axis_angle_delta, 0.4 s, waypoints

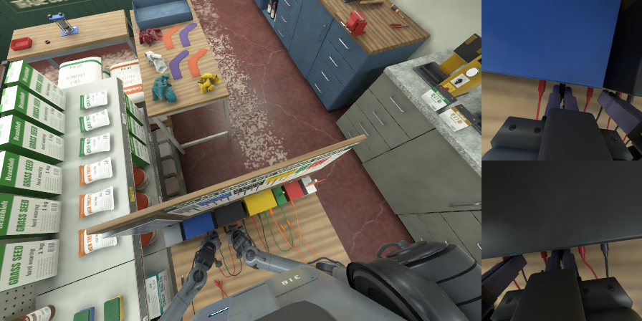R 200 39 65, 36 17 -92, 0 -98 -18, 11. L 198 143 65, 36 -16 -92, 0 -98 18, 11. Base. Camera 212 -19 1060, 34 -12 -93, -33 -94 0

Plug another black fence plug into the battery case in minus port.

right position: 2.3 -0.1 0.3; rotation: -0.02 -0.95 -0.30 2.0; gripper: 0.0
left position: 2.5 0.2 0.3; rotation: -0.05 -0.94 0.34 2.4; gripper: 0.0
base: 0.0 0.0 0.0
